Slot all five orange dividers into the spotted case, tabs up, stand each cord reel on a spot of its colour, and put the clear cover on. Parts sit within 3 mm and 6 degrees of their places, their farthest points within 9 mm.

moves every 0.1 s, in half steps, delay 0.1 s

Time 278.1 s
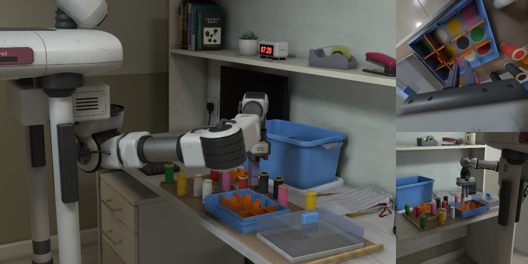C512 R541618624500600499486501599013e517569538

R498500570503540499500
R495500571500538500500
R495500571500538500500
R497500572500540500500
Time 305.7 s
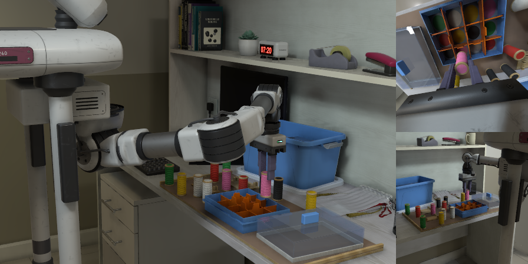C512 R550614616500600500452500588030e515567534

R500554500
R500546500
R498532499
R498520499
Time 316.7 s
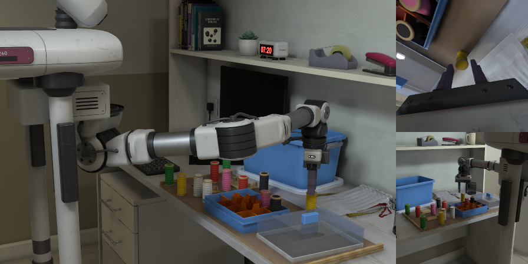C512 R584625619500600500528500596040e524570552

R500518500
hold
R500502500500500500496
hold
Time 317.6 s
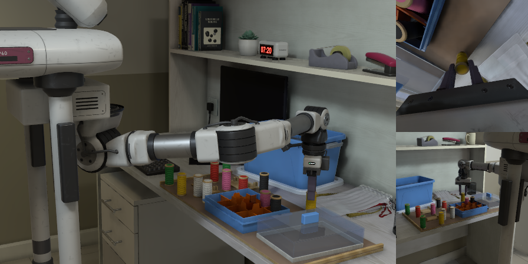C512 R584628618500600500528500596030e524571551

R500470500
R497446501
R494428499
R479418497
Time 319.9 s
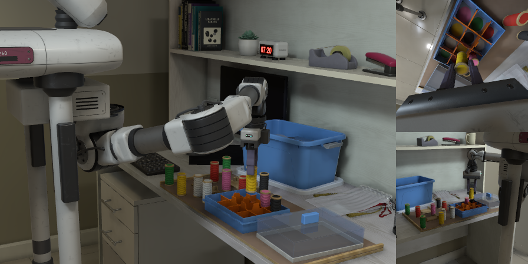C512 R539607610500600500529500596030e507558526

R500528500
R500546500
R500558500
R500560500
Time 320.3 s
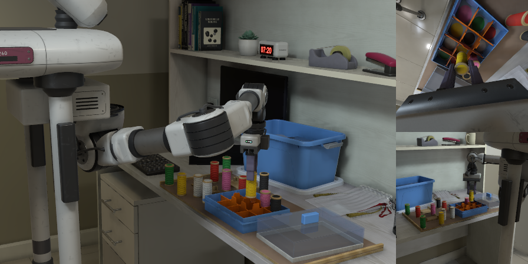C512 R539614610500600500529500596030e508562526

R500556500
R500542500
R500528500
R498516499500498500500
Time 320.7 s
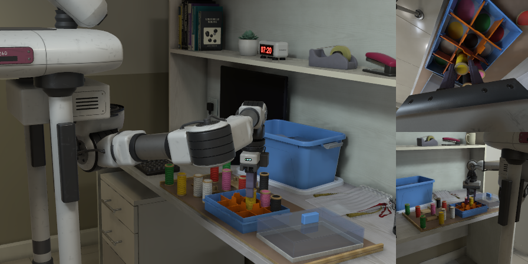C512 R539624610500600500529500596030e509567525

R500512500500498500511
hold
R500502500
hold
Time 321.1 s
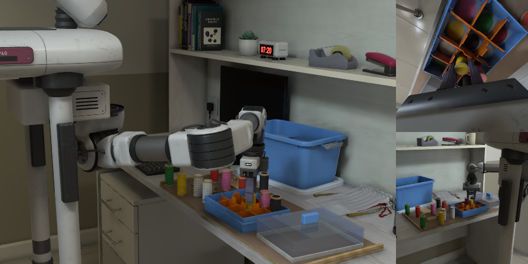C512 R539626610500600500528500596031e509567525

hold
hold
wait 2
R500486500
R500472500
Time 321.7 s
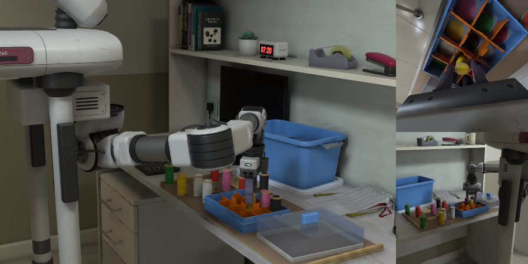C512 R539626610500600500528500596041e509567525

R500458504
R499454511
R500464529
R499482550
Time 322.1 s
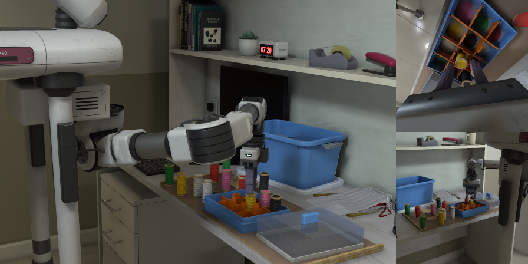C512 R539618611500600500528500596041e510563528

R497494576
R496498593
R496500602
R496502602
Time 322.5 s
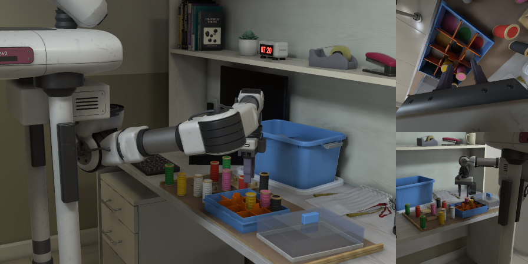C512 R538616628500600500528501596041e518561544

R495502599
R495504595
R496510578
R499516559
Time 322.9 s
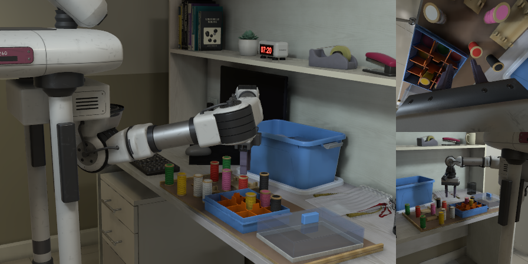C512 R538617649500600499528501596041e524561562

R500518533
R500514513
hold
R500502500
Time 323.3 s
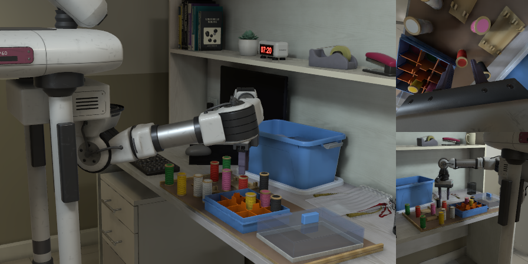C512 R538620655500600499528501596041e526562566

hold
hold
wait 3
R500510500
R500520500
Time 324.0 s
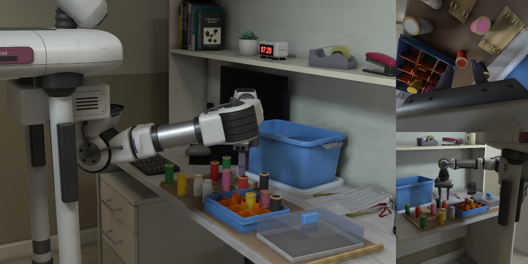C512 R538621655500600500528500596041e526563566

R500528500
R501530498500500500496
R501524498
R500516500
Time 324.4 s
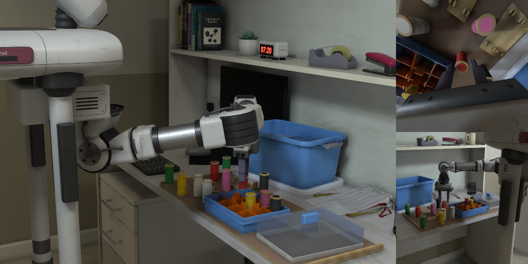C512 R538627655500600500528500596041e526565566

R500508500
R500502500501500498496
hold
R502500501500500500496
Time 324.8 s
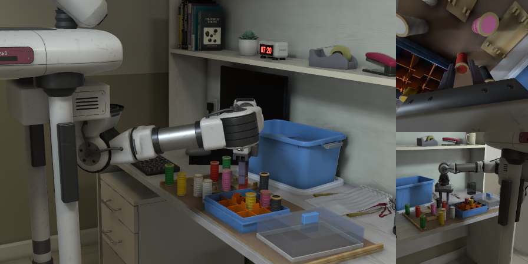C512 R538628655500600500528500596033e526566566

R502500501
R500500500500500500496
hold
hold
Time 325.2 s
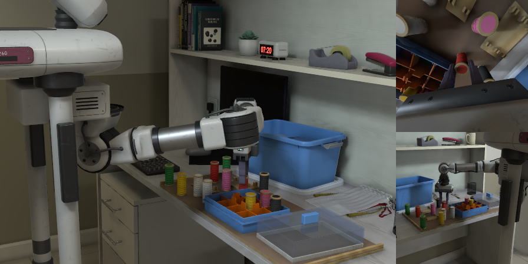C512 R538628655500600500528500596030e526566566

R500486500
R500470500
R500448500
R501430498
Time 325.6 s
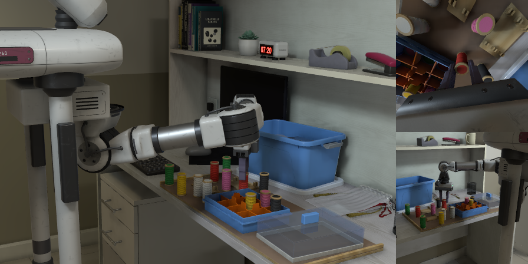C512 R538622655500600500528500596030e526563566

R500420491
R500424480
R501444456
R501468436
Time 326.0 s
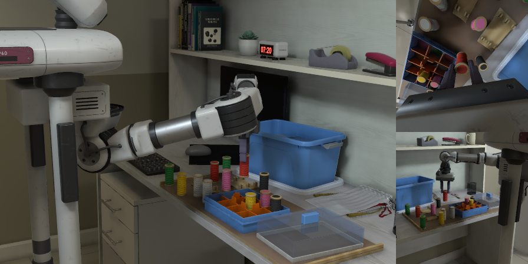C512 R538607650501600500528500596030e523556562

R501490432
R500502443
R501510465
R501510483
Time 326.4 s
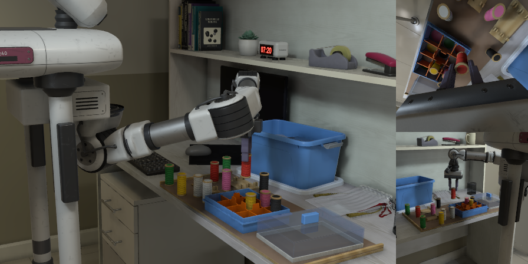C512 R538606638500600500528500596030e520556551

R501506494
hold
hold
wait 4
R500514500
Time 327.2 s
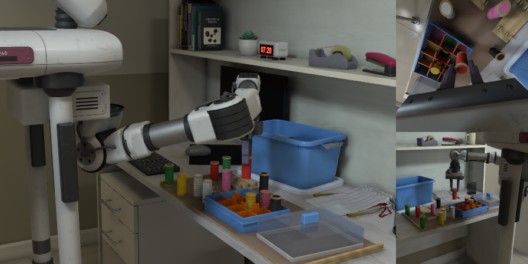C512 R538607638500600500528500596030e520557550

R500530500
R500546500
R499556502
R500558500
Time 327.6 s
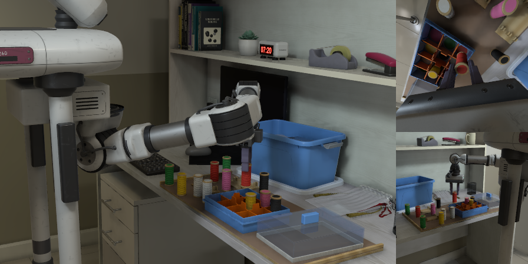C512 R538616638500600500528500596030e521561549

R500554500
R498542499
R500528500
R500518500
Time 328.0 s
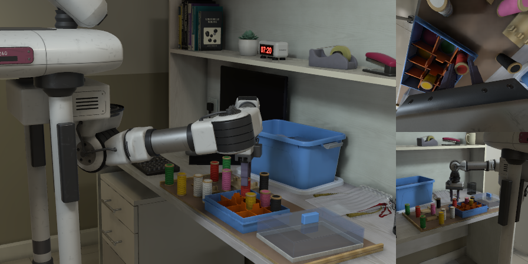C512 R538625638500600500528500596030e522565549

R500512500500500500510
R500506500
hold
hold
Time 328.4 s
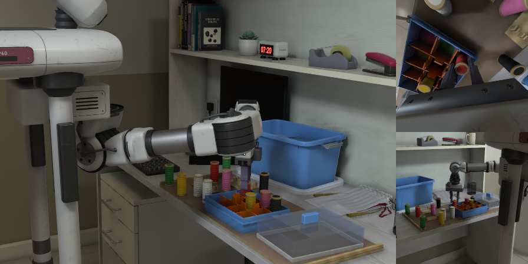C512 R538626638500600500528500596033e522566549

hold
hold
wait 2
R500488500
R496476500
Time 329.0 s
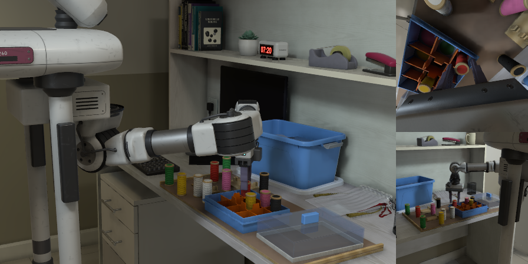C512 R538626638500600500528500596040e522565549

R483464503
R468460507
R443472513
R423488517
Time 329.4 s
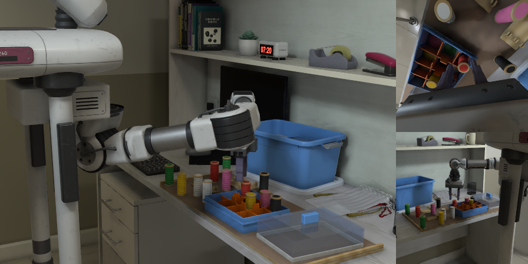C512 R531619639501600500528500596040e521561550

R414498519501500503500
R415500517
R427504514
R447508510500500500500
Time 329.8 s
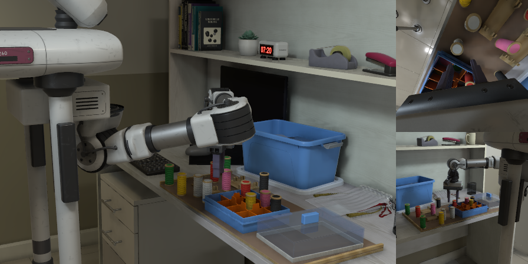C512 R514619643500600500528500596040e522559553

R468510507
R483508503
hold
R499502502
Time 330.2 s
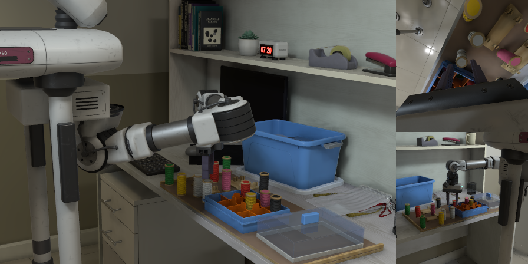C512 R509620644500600500528500596040e522559554

hold
hold
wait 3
R500510500
R500520500
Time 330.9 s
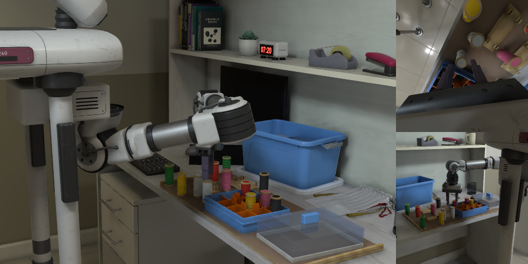C512 R509620644500600500528500596040e522559555

R498528499
R498528499500500500496
R500522500
R500514500
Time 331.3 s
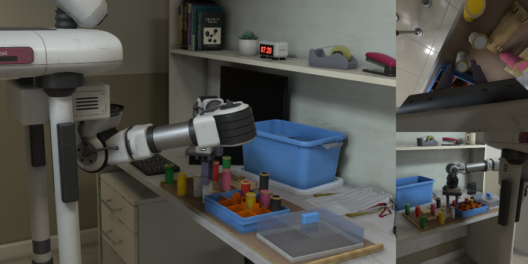C512 R509626644500600500528500596040e523562555

R500508500
R500504500500500500496
hold
R500500500500500500496
